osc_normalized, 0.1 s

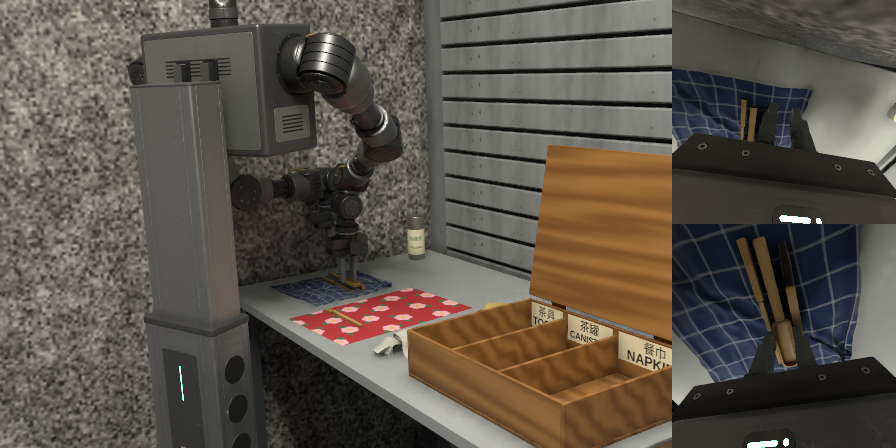R 483 12 33, 2 5 -100, 91 -42 0, 25. L 579 118 88, 10 -5 -99, 90 -43 11, 18. Base. Camera -1254 -1230 639, 79 58 -21, 58 -81 -6

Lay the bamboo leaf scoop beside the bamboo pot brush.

[0.000, 0.001, -0.005, 0.000, 0.000, 0.000, 1.00, 0.000, 0.000, 0.000, 0.000, 0.000, 0.000, 0.67, 0.000, 0.000, 0.000]
